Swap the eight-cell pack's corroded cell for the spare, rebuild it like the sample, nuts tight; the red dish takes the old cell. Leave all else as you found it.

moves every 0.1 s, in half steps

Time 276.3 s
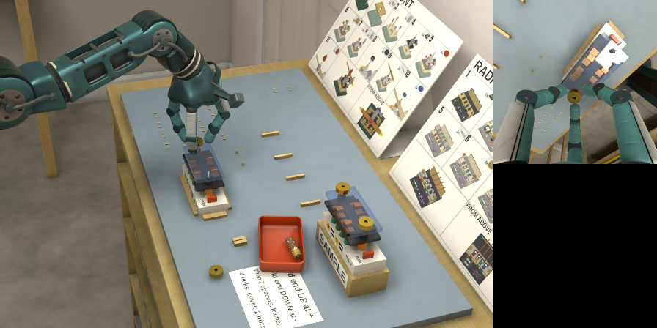C537 R480699532500600500410500457032t500476652i521512652m479512653e410648487

hold
Rt500502500i498499500m502499500
Rt500507500i493496500m507496500
R500502500500502500500t500504500i497498500m503498500
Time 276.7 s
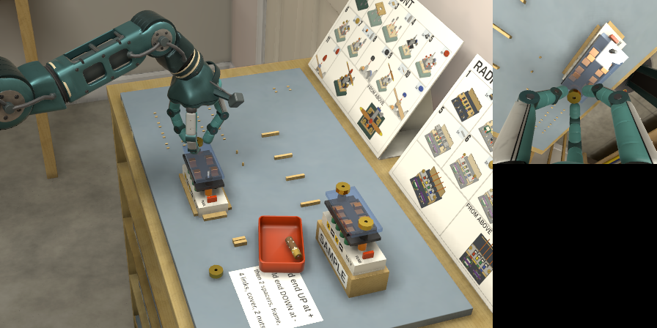C537 R480699531500600500409500458024t500480652i518510653m483510653e410648487

R500502500500506500500t500504498i494496497m506496497
R501500502500514500500t500499500i497498500m501499500
R500500500500550500500i497498500
R500500500501588502500t500501500i499500500m502499499
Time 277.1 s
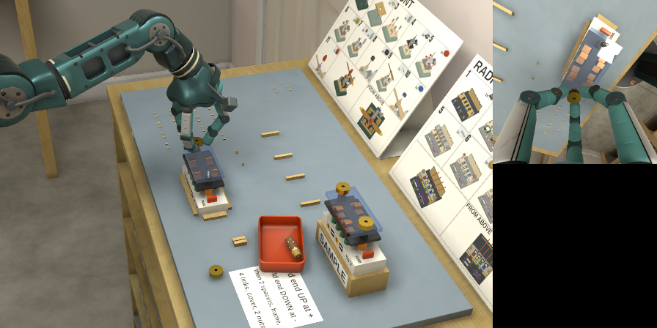C537 R480699531500600500402500483021t500479652i515509652m483510653e410647488

R501500502500608500500t500506498i494497497m508495496
R502500504498612501500t500511495i490494494m513492493
R502498504498612501500i489494494m513492493
R503498503499612498500
